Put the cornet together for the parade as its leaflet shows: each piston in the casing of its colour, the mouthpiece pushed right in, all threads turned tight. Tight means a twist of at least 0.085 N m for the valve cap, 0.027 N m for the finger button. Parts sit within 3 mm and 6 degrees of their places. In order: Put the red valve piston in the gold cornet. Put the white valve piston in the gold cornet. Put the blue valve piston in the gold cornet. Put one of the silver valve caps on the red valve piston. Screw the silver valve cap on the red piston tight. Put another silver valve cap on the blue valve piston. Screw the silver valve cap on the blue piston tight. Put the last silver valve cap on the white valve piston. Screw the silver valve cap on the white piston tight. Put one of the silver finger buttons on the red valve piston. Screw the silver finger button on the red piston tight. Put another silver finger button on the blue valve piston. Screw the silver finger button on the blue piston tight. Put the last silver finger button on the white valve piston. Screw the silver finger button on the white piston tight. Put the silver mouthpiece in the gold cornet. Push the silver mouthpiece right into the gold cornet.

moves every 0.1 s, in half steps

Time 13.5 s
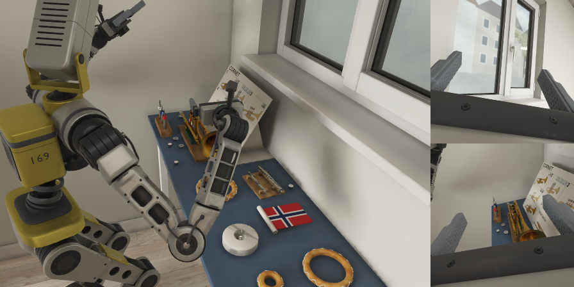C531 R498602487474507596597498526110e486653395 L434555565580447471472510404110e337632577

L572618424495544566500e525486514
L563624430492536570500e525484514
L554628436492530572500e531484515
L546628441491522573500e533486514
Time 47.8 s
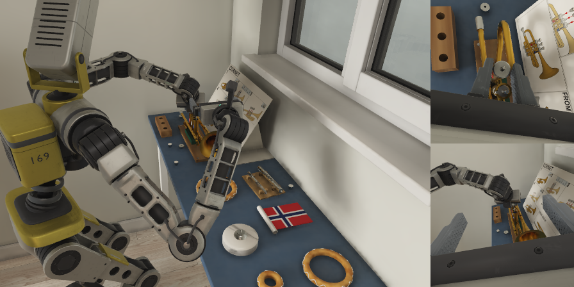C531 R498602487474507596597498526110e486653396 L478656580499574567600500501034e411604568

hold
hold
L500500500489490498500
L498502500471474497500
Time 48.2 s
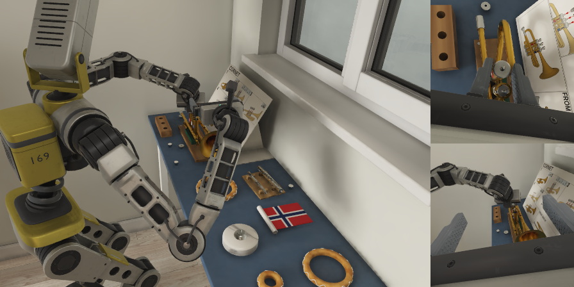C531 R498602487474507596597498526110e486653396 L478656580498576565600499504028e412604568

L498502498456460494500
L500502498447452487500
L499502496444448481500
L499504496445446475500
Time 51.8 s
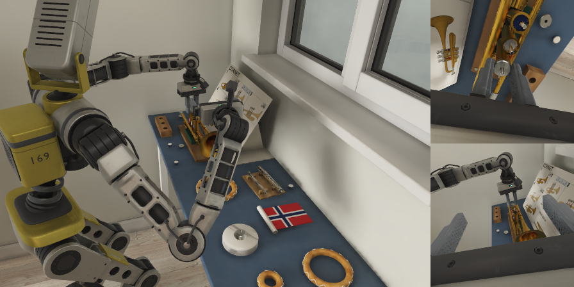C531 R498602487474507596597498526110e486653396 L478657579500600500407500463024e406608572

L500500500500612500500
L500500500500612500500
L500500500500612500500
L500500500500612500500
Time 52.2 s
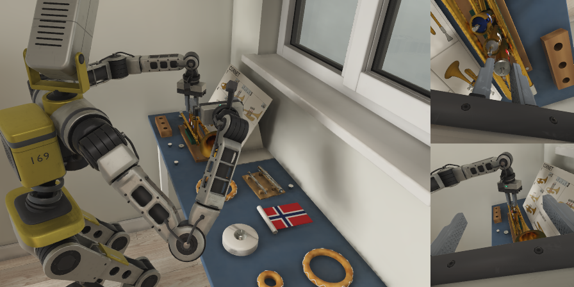C531 R498602487474507596597498526110e486653396 L478657579500600500411500545024e406608572

L500500500500612500500
L500500500500614500500
L500500500500588498500
L500500500500542498500
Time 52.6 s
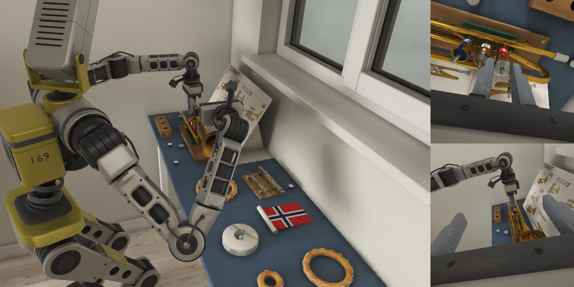C531 R498602487474507596597498526110e486653396 L478657579500600501469500595024e406607573

hold
hold
L500500500498500500510
L500500500498500500504
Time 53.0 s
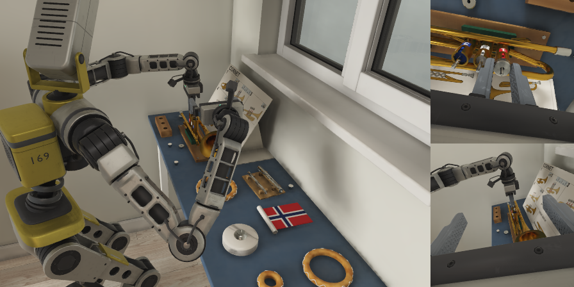C531 R498602487474507596597498526110e486653396 L478657579500600500473500596029e406608573

hold
hold
L500500500500492500500
L500500500500454500500
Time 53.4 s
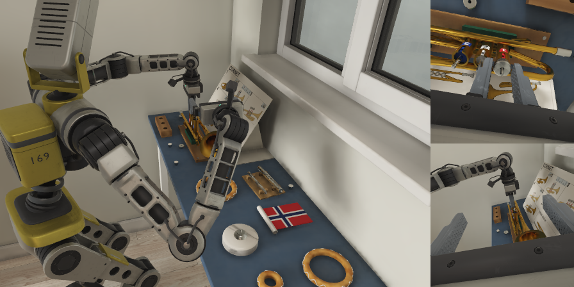C531 R498602487474507596597498526110e486653396 L478657579500600500473500596028e406608573

L500500500500412500500
L500500500500394500500
L500500500500392500500
L500500500500390500500
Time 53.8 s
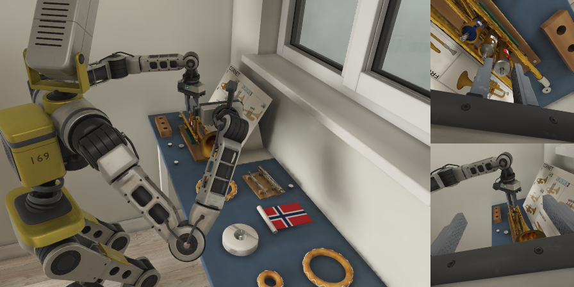C531 R498602487474507596597498526110e486653396 L478657579500600500415500552028e406608573

L500500500500390500500
L500500500500390500500
L500500500500390500500
L502500500500390500500
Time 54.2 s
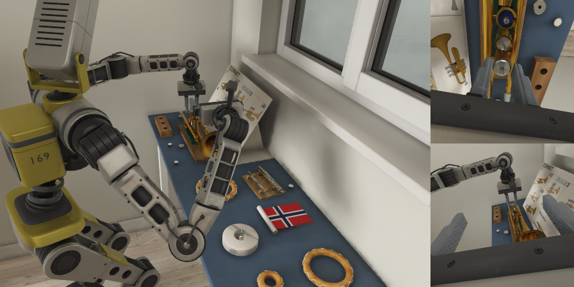C531 R498602487474507596597498526110e486653396 L478657579500600500404500472028e406608573

L502500500500390500500
L500500500500392500500
L498500500500392500500
L498500500500390500500
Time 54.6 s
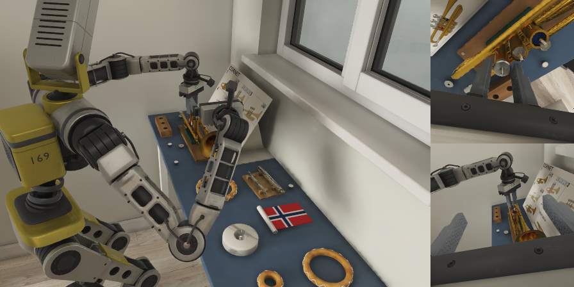C531 R498602487474507596597498526110e486653396 L478657579500600500456500410028e406608572

L500500500500390500500
L500500500500390500500
L500500500500390500500
L500500500500390500500
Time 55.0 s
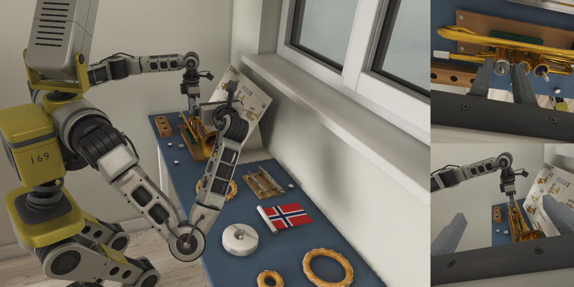C531 R498602487474507596597498526110e486653396 L478657579500600500527500404028e406609572

L500500500500390500500
L500500500500390500500
L500500500500390500500
L500502500500392500500
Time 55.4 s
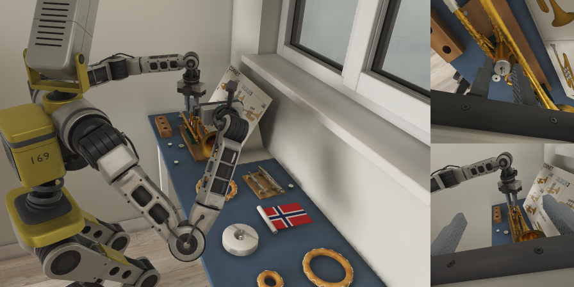C531 R498602487474507596597498526110e486653396 L478657579500600500593500464028e406609572

L500502500500392500500
L500500500500390500500
L500498500500390500500
L500500500500390500500
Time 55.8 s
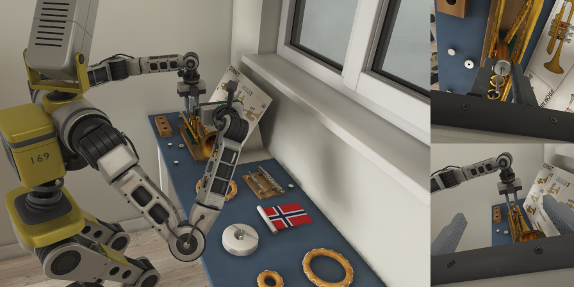C531 R498602487474507596597498526110e486653396 L478658579500600500594500535028e406610572

L500500500500398500500
L500500500500436500500
hold
hold
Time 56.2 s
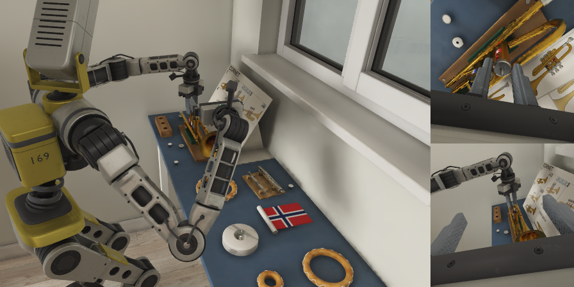C531 R498602487474507596597498526110e486653396 L478658579500600500558500582028e406610572

hold
L500500500500500500472
hold
hold
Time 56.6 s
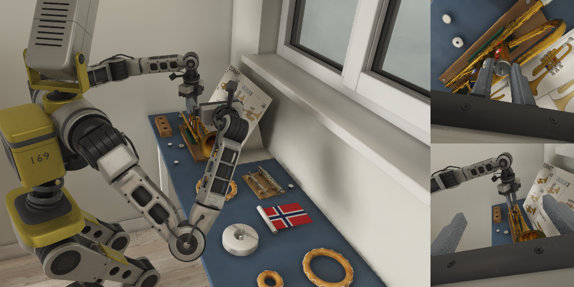C531 R498602487474507596597498526110e486653396 L478658579500600500558500582024e406610572

hold
L500500500500526500500
L500500500500570500500
L500500500500598500500
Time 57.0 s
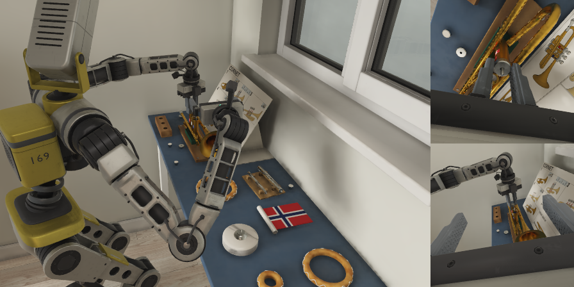C531 R498602487474507596597498526110e486653396 L478658579500600500582500557024e406610572

L500500500500608500500
L500500500500610500500
L500500500500610500500
L500500500500610500500
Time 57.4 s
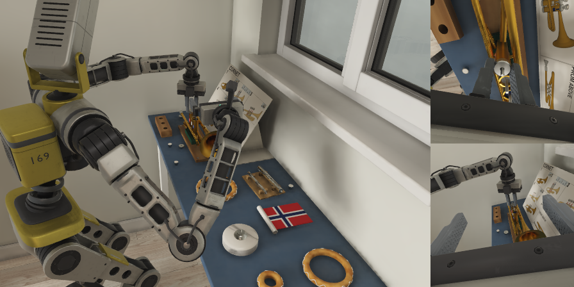C531 R498602487474507596597498526110e486653396 L478658579500600500598500478024e406609572

L500500500500610500500
L500500500500608500500
L500500500500608500500
L500500500500610500500
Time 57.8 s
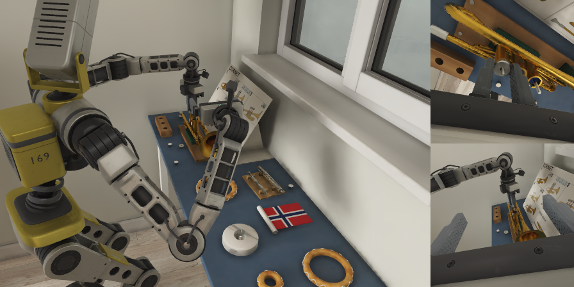C531 R498602487474507596597498526110e486653396 L478658579499600500559500419024e406609572

L500500500500610498500
L500500500500610498500
L500500500500610500500
L500500500500610500500
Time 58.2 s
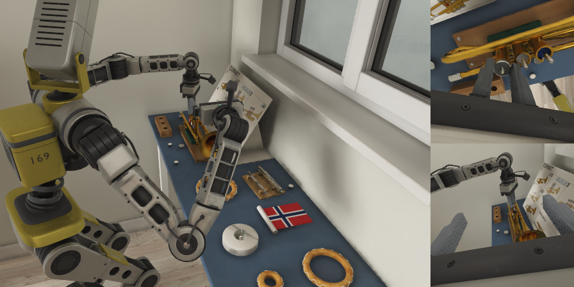C531 R498602487474507596597498526110e486653396 L478658579500600500470500405024e406608572

L500500500500610500500
L500500500500610500500
L500500500500610500500
L500500500500610500500
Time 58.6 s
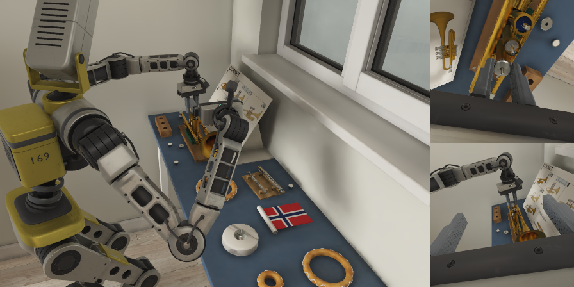C531 R498602487474507596597498526110e486653396 L478658579500600500409500458024e406608573

L500500500500610500500
L500500500500610500500
L500500502500610500500
L500500502500610500500
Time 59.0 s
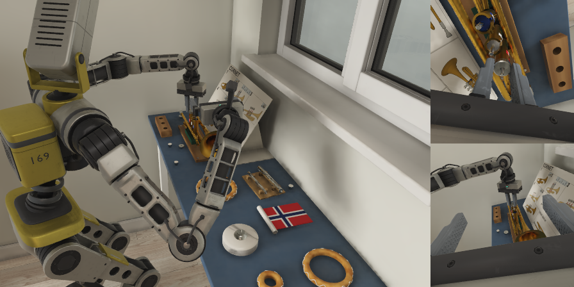C531 R498602487474507596597498526110e486653396 L478658579499600500408499539024e406608572

L500500500500610500500
L500500500500610498500
L500500500498608498500
L500500500498584500500
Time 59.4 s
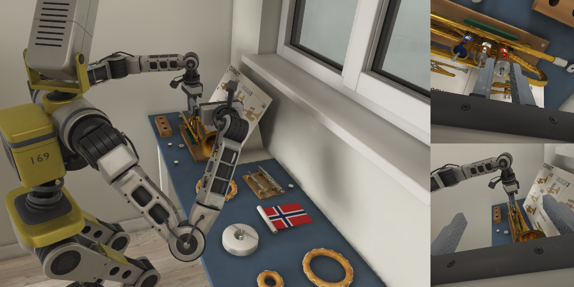C531 R498602487474507596597498526110e486653396 L478658579500600500464500593024e406608573

L500500500500542500500
hold
L500500500
hold
L500500500498500500510
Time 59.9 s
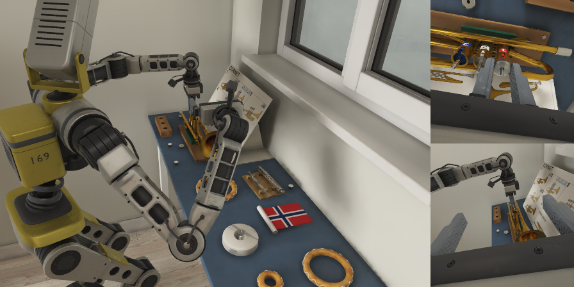C531 R498602487474507596597498526110e486653396 L478658579500600500474500596024e406608573

L500500500500500500504
hold
hold
L500500500498474500500
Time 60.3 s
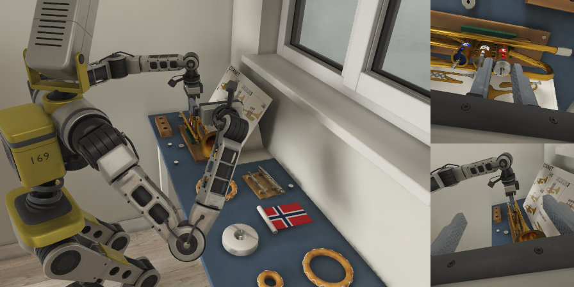C531 R498602487474507596597498526110e486653396 L478658579500600500474500597028e406608573

L500500500498430500500
L500500500500400500500
L500500500500392500500
L500500500500390500500
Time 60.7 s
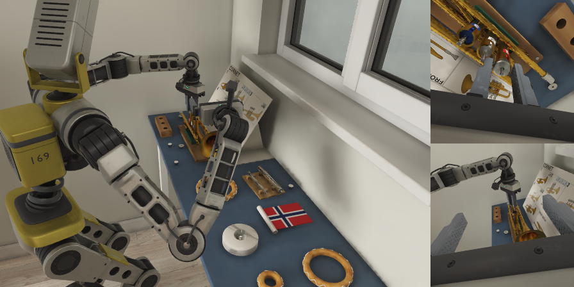C531 R498602487474507596597498526110e486653396 L478658579500600500421500561028e406608572

L500500500500390500500
L500500500500390500500
L500500500500390500500
L500500500500390500500
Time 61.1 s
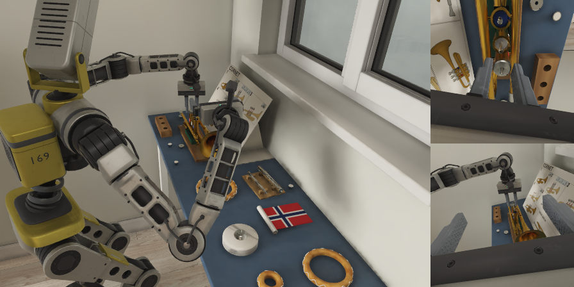C531 R498602487474507596597498526110e486653396 L478658579500600500402500482028e406608572

L500500500500390500500
L500500500500390500500
L500500500500390500500
L500500500500390500500
